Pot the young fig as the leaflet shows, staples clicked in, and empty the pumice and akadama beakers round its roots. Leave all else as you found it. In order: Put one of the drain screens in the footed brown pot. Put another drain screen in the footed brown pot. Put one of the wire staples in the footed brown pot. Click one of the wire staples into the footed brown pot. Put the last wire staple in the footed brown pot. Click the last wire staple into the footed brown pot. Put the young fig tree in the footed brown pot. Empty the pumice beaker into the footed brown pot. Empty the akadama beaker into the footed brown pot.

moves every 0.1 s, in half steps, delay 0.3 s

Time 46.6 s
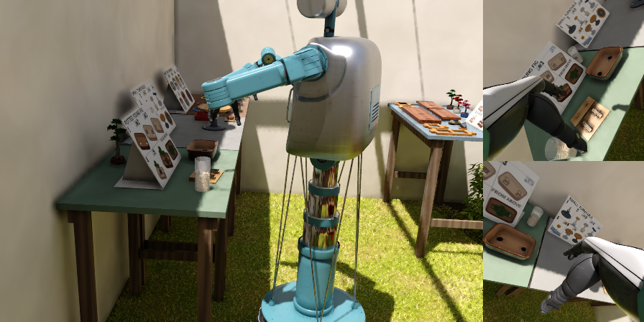C518 R507600824500600500410500543096t515488623i521606624m504606625e591590824 L487608726500600500590500457096t515512623i521394624m504394625e482567647

hold
B500500505
B501501517
B503501533
B504502548
B504503558
B504503564
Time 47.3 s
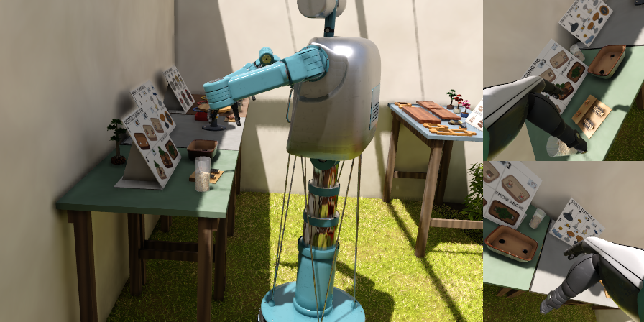C518 R503600821500600500408500540096t515488623i521606624m504606625e588590824 L487608722500600500592500460096t515512623i521394624m504394625e483567644

B504503566
B504503562
B504502554
B503501543
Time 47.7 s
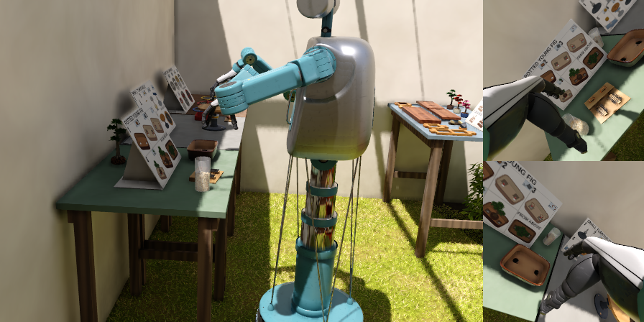C518 R481600803500600500403500522096t515488623i521606624m504606625e566590821 L483608702500600500597500478096t515512623i521394624m504394625e494567627

B502501528
B501501512
hold
hold
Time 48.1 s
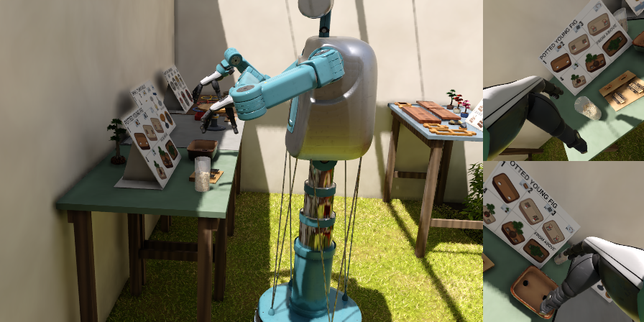C518 R466600785500600500400500507096t515488623i521606624m504606625e545590816 L483608686500600500600500493096t515512623i521394624m504394625e507567612

hold
hold
hold
Rm500499500
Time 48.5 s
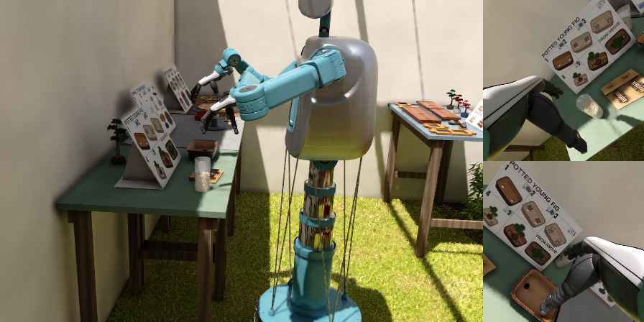C518 R465600784500600500400500506096t515488623i521606624m504606625e542590815 L484608685500600500600500494096t515512623i521394624m504394625e509567610

Ri498500500m500488501
Ri496500500m500457488
Ri495500500m501442464
Rm502455454
Ri498500500m502479464
Rm501495484
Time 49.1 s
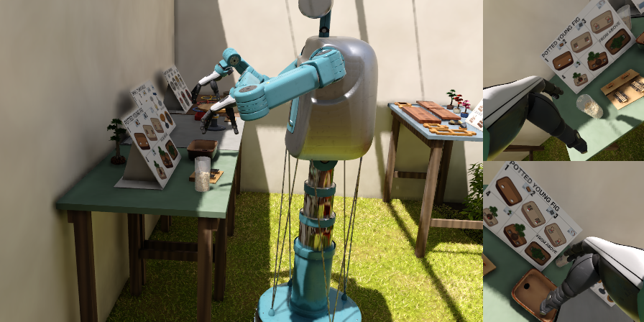C518 R465600783500600500400500506095t515488623i519606624m504590625e542590815 L483608685500600500600500494096t515512623i521394624m504394625e508567610

Rm500498493
Rm500499495
R502498490500490500500t500505501i499495501
R506496471500472500500t500510501i499489501
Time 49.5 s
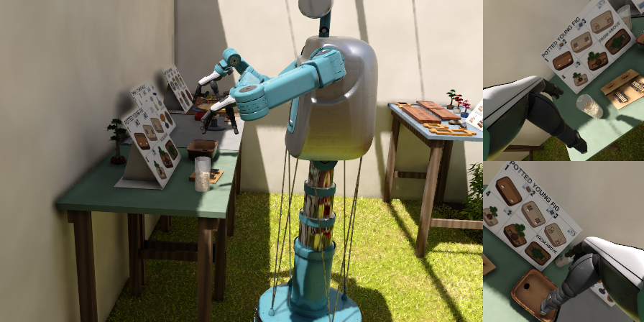C518 R465600783500600500400500506072t515488623i516605624m506544579e542590815 L483608685500600500600500494096t515512623i521394624m504394625e508567610

R510500453500458500500t500512501i500489501
R512512443498452501500t500513500i500488500
R511526437498452501500t500512500i500487500
R512540434498452501500t500513500i500487500
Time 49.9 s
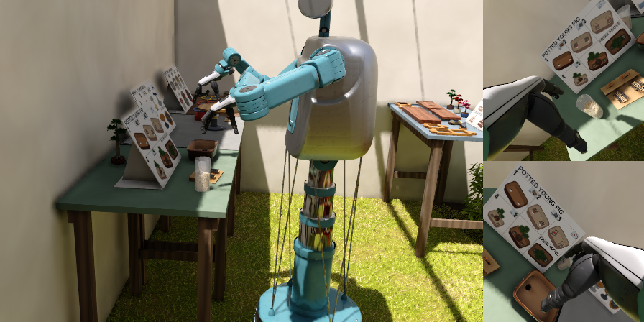C518 R465600781500600500400500497064t515493624i515600625m506543574e542590815 L483608685500600500600500494096t515512623i521394624m504394625e508567610

R511552432498452501500t500504500i500497500
R513564431498454501500t500516499i501487499m500500498
R513572431498454501500t500503500i500496500m500500501
R513580431500452500500t500503500i500496500m500500501
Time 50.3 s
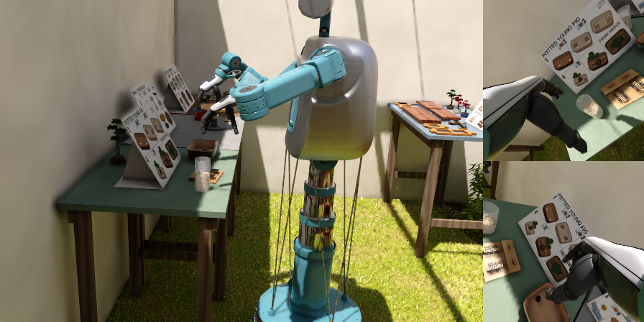C518 R468605767499600500408499461040t515508624i515584625m506543574e542592813 L483608685500600500600500494096t515512623i521394624m504394625e508567610

R511584437500452500500t500505500i500494500m500500501
R509588442498452501500t501517497i502482497m500500497
R509588451498454501500t500501500i500499500m500501500
R508588458498454501500t500495501i499507501m500500501
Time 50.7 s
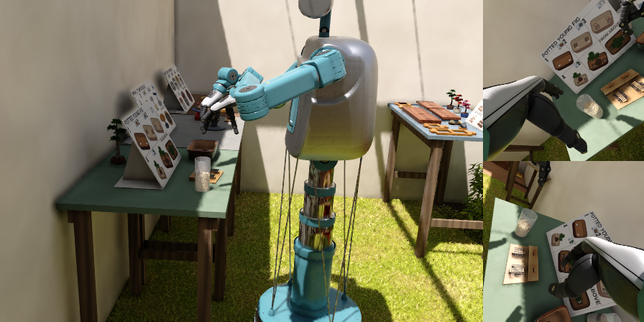C518 R471620752500600499427499432029t515516624i515577625m506543574e543596808 L484608685500600500600500494096t515512623i521394624m504394625e508567610

R507584465499454503500
R504580476499454503500
R503562488498462501500
R502530495
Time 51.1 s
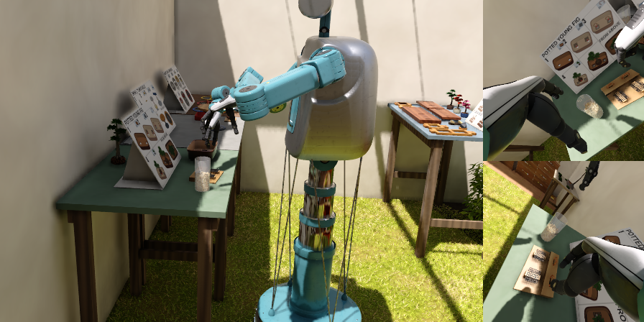C518 R472640741500600498455498411021t515521624i516571625m506544574e541600801 L484608685500600500600500494096t515512623i521394624m504394625e508567610

R501508497501496502500
R500500500
R500498500500500500500
hold
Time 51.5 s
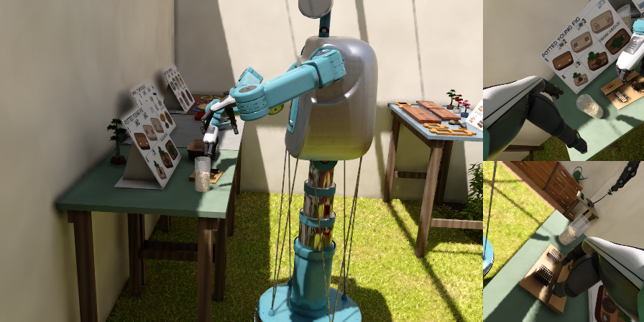C518 R473652737500600497480497402028t515517625i515577626m506543575e538601796 L483608685500600500600500494096t515512623i521394624m504394625e508567610

hold
hold
R506516499
R514532497
R516536497502498499500
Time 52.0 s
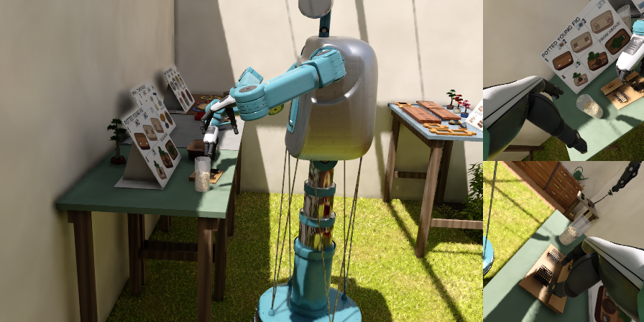C518 R473652737499600497480497402028t515517625i515577626m506543575e538601796 L483608685500600500600500494096t515512623i521394624m504394625e508567610

R513532498
R508528498
R504522498
R500518500
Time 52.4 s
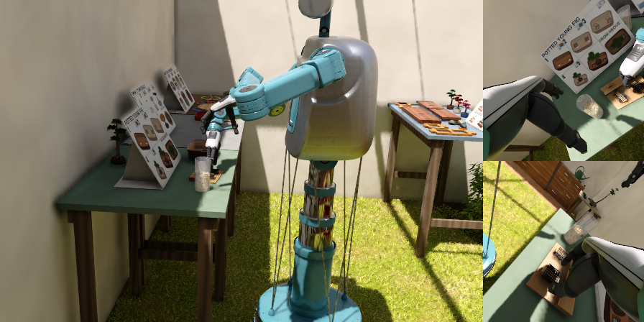C518 R476658737500600498480498402028t515517625i515577626m506543575e540602795 L484608685500600500600500494096t515512623i521394624m504394625e509567610

R500516500
R500510500
R500504500
hold
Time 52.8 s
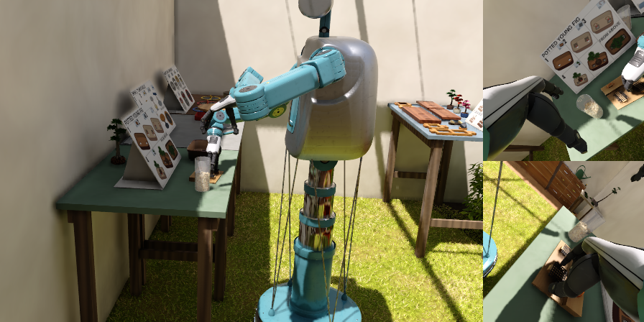C518 R476663737500600498480498402028t515517625i515577626m506543575e540603794 L483608685500600500600500494096t515512623i521394624m504394625e509567610

hold
R500498500t499500499
R500494500t500505500i500496500
R500492500t500504500i500498500m500500499
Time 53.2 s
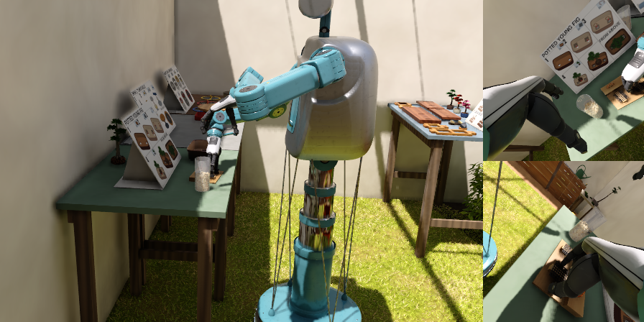C518 R476664737500600498480498402028t515516625i515577626m506543575e540604793 L484608685500600500600500494096t515512623i521394624m504394625e509567610

Rt500503500
Rt500502500i500498500m500501500
Ri500497500
Rt500502500m500500501
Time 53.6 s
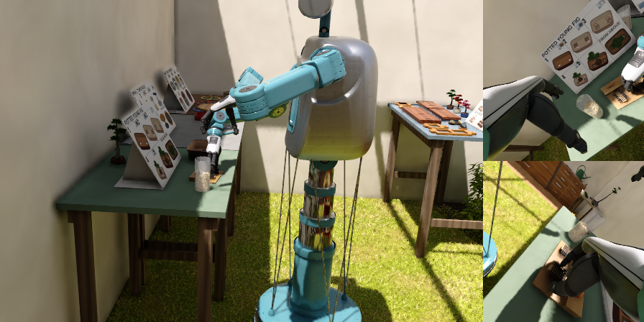C518 R476663736500600498481498402024t515520625i515574626m506543574e540603793 L483608685500600500600500494096t515512623i521394624m504394625e508567610

Ri500497500m500499500
Rt500502500m500500499
Ri500497499
hold
Rt500502499
Ri500498500m500500499
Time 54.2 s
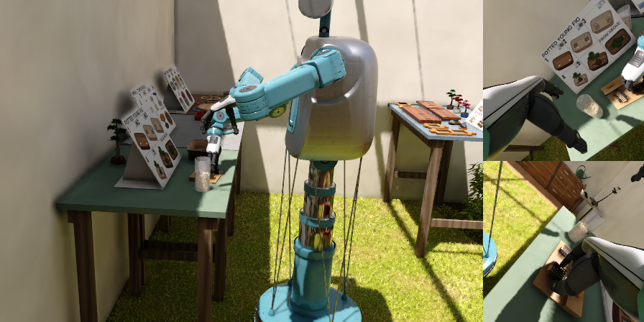C518 R476663736500600498480498402021t515522625i515572626m506543574e540603794 L483608685500600500600500494096t515512623i521394624m504394625e508567610

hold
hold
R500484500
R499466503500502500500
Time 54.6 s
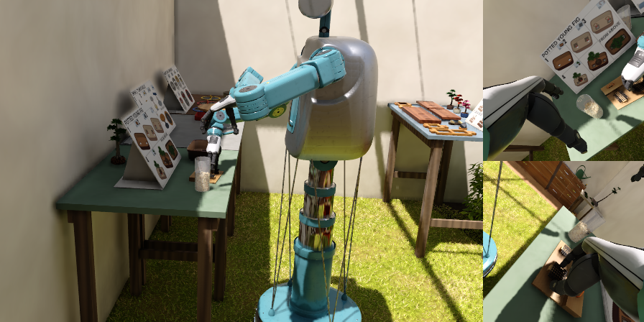C518 R476663736500600498480498402020t515522624i515571625m506544573e540603794 L483608685500600500600500494096t515512623i521394624m504394625e508567610

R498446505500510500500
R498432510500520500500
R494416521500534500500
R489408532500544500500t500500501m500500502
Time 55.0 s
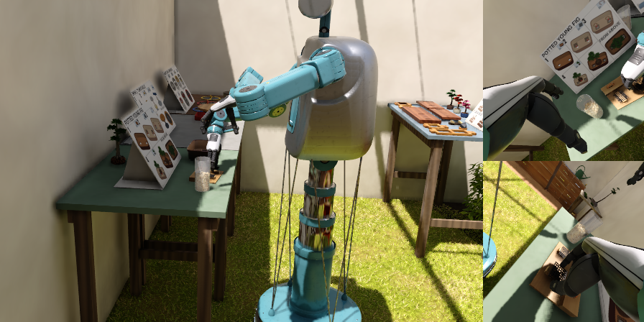C518 R476659737500600498480498402020t515522624i515571626m506544572e540603795 L483608685500600500600500494096t515512623i521394624m504394625e508567610

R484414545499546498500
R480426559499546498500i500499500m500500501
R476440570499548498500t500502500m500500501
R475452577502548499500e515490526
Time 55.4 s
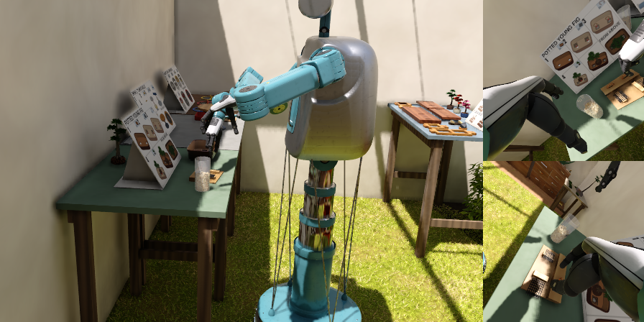C518 R475642741499600499458498409018t516523624i515569625m506543572e543600802 L484608685500600500600500494096t515512623i521394624m504394625e509567610

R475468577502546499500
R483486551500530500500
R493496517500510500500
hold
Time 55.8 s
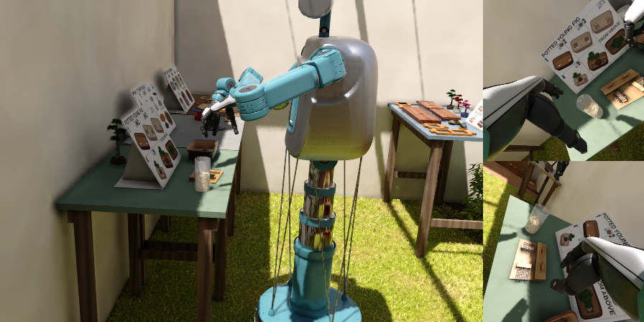C518 R470628756499600499429499430016t516524625i516569625m506543574e546597810 L483608685500600500600500494096t515512623i521394624m504394625e509567610

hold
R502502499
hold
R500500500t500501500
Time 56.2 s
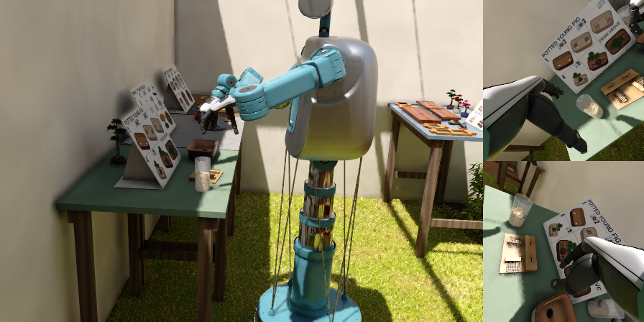C518 R468626762499600499420499440016t516525625i516569625m506543574e547597811 L483608685500600500600500494096t515512623i521394624m504394625e508567610

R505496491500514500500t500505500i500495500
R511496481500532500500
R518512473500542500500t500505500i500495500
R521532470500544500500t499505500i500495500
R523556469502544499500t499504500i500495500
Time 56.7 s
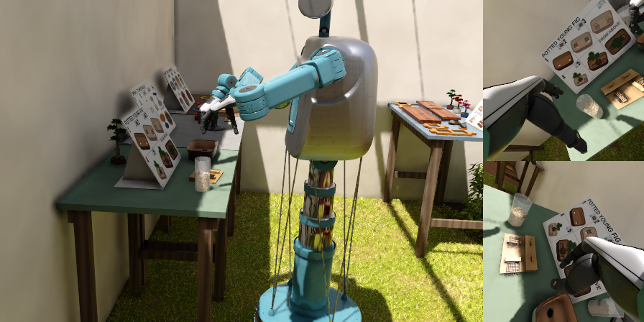C518 R468626761499600499418499443014t516526625i516568625m506543574e548597811 L483608685500600500600500494096t515512623i521394624m504394625e508567610

R522572467502544499500t499505500i500495500
R523582469500544500500t500505500i500495500
R523586469500544500500t500505500i500495500
R521582470502544499500t500505500i501494500
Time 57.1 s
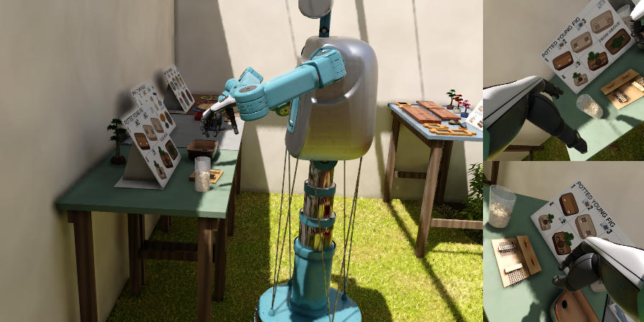C518 R473632755500600499404499472005t515532625i516561626m506543574e553605803 L484608685500600500600500494096t515512623i521394624m504394625e508567610

R518574473502544499500t500505500i501494500
R513550480503532501500t500505500
Rt501504499i501495499
Rt501509497i502490497m500500498
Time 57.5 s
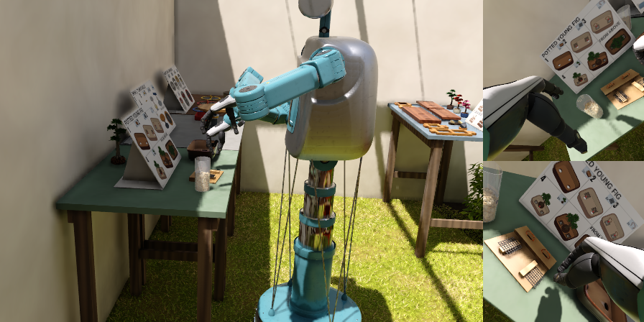C518 R477650749500600499400500505000t515538625i516555626m506543574e561614789 L484608685500600500600500494096t515512623i521394624m504394625e508567610

Rt501505498i501494498m500500497
Rt500505498m500500497
R500500500t500505499i500496499m500500497
Rt500504499i499500500m500500499
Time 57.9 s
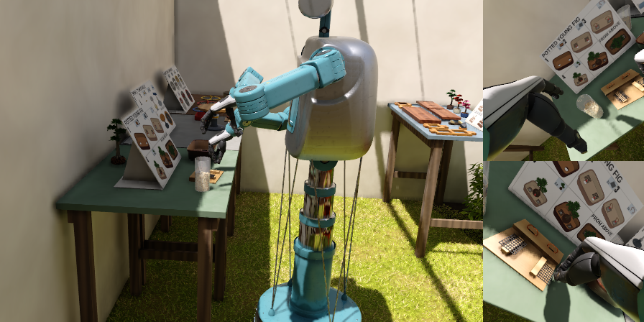C518 R479656746500600500402500519000t515541625i517552626m506543574e563616783 L484608685500600500600500494096t515512623i521394624m504394625e508567610

Ri500501500m500500501
Rt501506498i501496499m500500501
Rm500500499
Rm500500498
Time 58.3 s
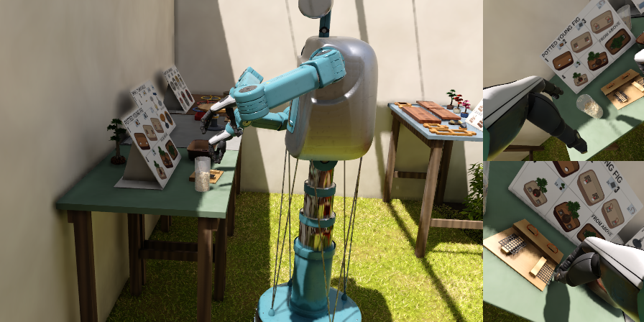C518 R479656746500600501402500519000t515540625i517551626m506543570e563616783 L484608685500600500600500494096t515512623i521394624m504394625e508567610

R498508496m500500498
R498518492498500501500t500505498m500500498
R497522488
R499524489i500496498
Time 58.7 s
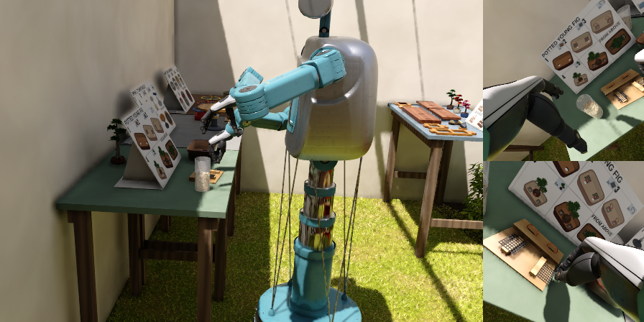C518 R479656746500600501402500519000t515541624i517552626m506543570e563616783 L483608685500600500600500494096t515512623i521394624m504394625e508567610

R498520492499500498500
R501516497t501505499i501497499
R499510498t500502499i500501500m500500501
R500510500i500502500m500500503
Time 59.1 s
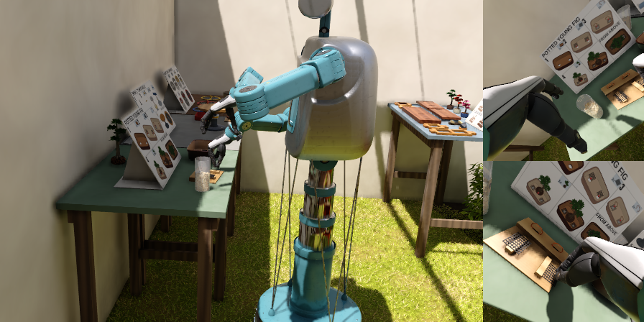C518 R478661744500600500402500519000t515541624i517551626m506543568e564616781 L483608685500600500600500494096t515512623i521394624m504394625e508567610

R500506500t500502499m500500504
Rt500503499i500501500
Rt500504499
hold
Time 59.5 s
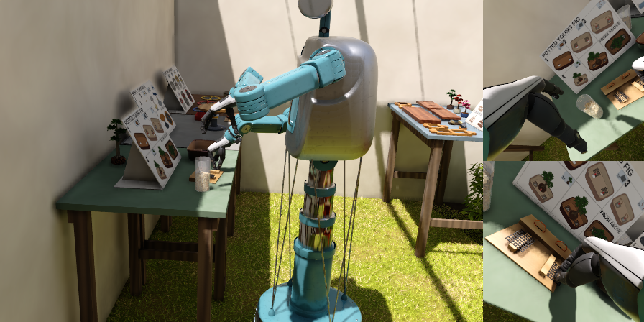C518 R478663744500600499402501519000t514539625i517550625m506543569e563617780 L484608685500600500600500494096t515512623i521394624m504394625e508567610

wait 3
Rt500503499i500502500
R506502499
R511502499
R514502497i500501500
R514502497
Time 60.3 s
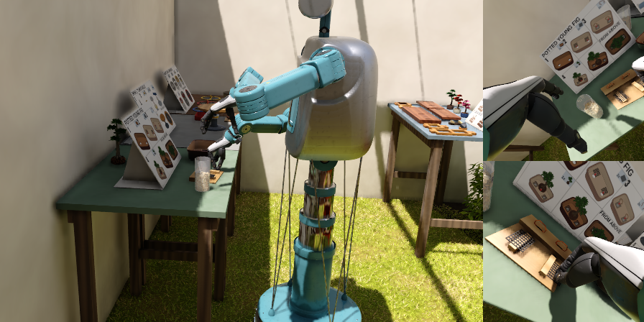C518 R478664744500600499402501519000t514539624i517550625m506543572e563617780 L484608685500600500600500494096t515512623i521394624m504394625e508567610

R513502496m500500499
R513502496
R513502496
R513500498
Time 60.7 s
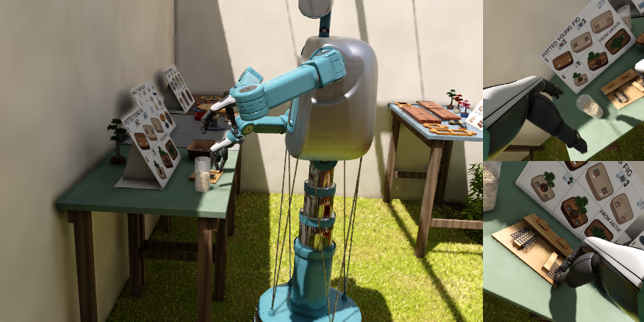C518 R481664743500600499402500519000t514539624i518550625m506543572e566617780 L484608685500600500600500494096t515512623i521394624m504394625e508567610

R508488503i500502500
R502472508t501503499i500501500
R500458518t501504499i500500499
R499454525t501505499
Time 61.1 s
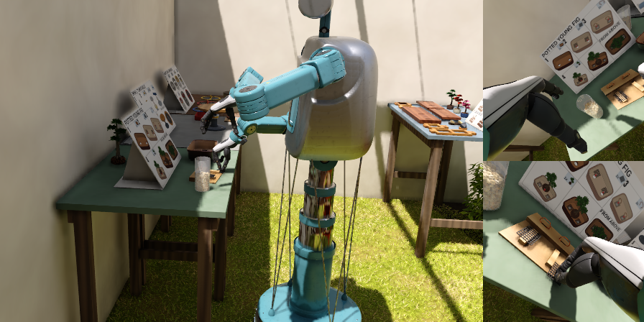C518 R484663742501600499402501519000t514539624i518550625m506543571e568617780 L484608685500600500600500494096t515512623i521394624m504394625e508567610

R500470518
hold
hold
Rt501505499m500500501
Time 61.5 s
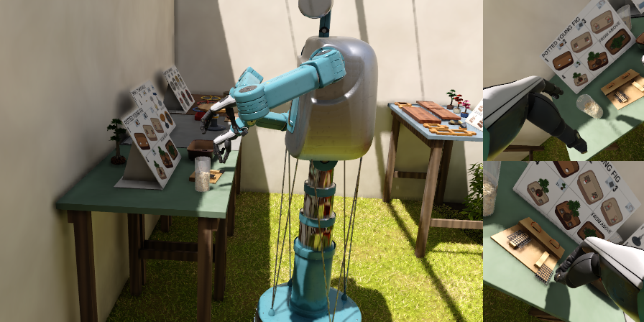C518 R484655746500600499402500519000t514539624i518550625m506543571e568617783 L484608685500600500600500494096t515512623i521394624m504394625e508567610

hold
Rt500503500i499503501
Rt500491502i498512503m500500501
Rt500474502i498533503m500500501
Rt501461501i498544500m500500502
Rt501458497i500542496
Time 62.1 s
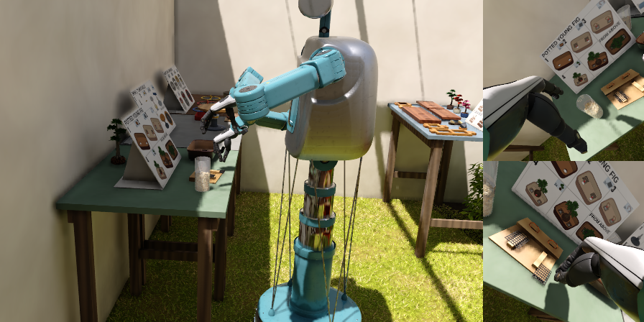C518 R484654747500600499402501519000t514539625i517550625m506543572e568616784 L483608685500600500600500494096t515512623i521394624m504394625e508567610

Rt500470495
Rt500483496i500516496
Rt500493498i500508497
hold
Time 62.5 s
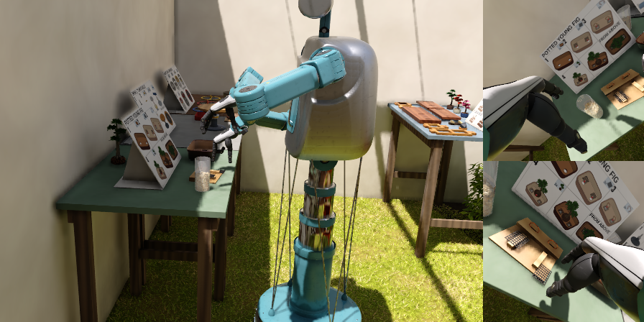C518 R484654747500600499402501519048t515504627i515591628m506543574e568616784 L483608685500600500600500494096t515512623i521394624m504394625e508567610

Rt500507501i500498500
Rt500512501i500493500
Rt500512501i500490500
Rt500510499
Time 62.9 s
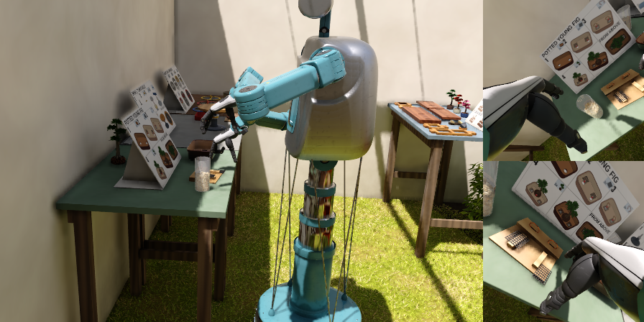C518 R484654746500600499402501519070t515487623i515602625m506543574e568616784 L483608685500600500600500494096t515512623i521394624m504394625e508567610

Rt500510493i499491491
Rt500513486i500489484
Rt501511484i501489483
Rt500504491i500497492
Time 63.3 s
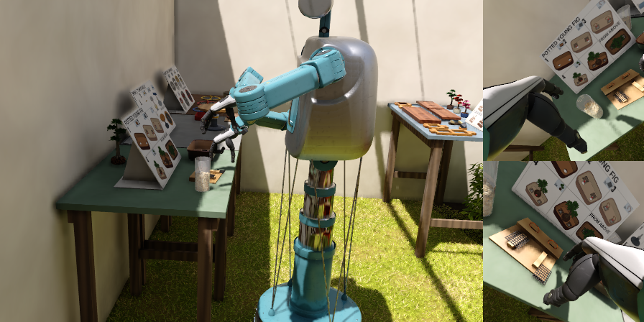C518 R484655746500600499402501519051t515501624i516591626m506543574e568616784 L483608685500600500600500494096t515512623i521394624m504394625e508567610

Rt500504494i500497496
Rt500502499i500499501m500500499
Rt500501498i500499498m500501500
Rt500501500i500500499m500500499
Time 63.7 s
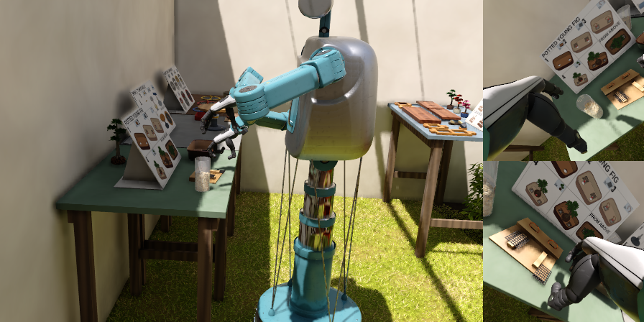C518 R484655746500600499402501519031t516514609i516578609m506543574e568616784 L483608685500600500600500494096t515512623i521394624m504394625e508567610

Rt500501500i500499499m500500498
Rt500501500m500500501
Rt500502499i500497499m500500499
Rt500501499i500499500m500500501
Rm500500501
hold
Ri500501500
R500502500
R497514495501502502500e497500499
R497528490501504502500
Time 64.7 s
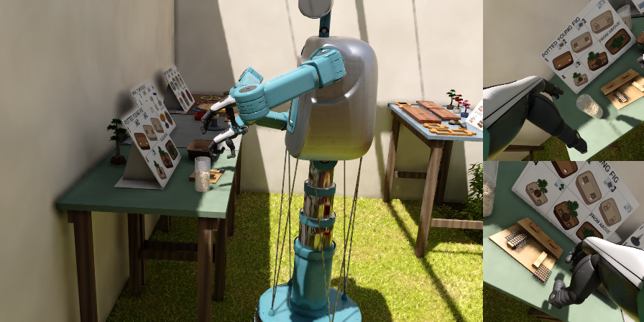C518 R484655747500600499402501519027t516518607i516576608m506544574e568616784 L483608685500600500600500494096t515512623i521394624m504394625e508567610

R496532487
R497534486500504500500
R497534488
R497532490500502500500
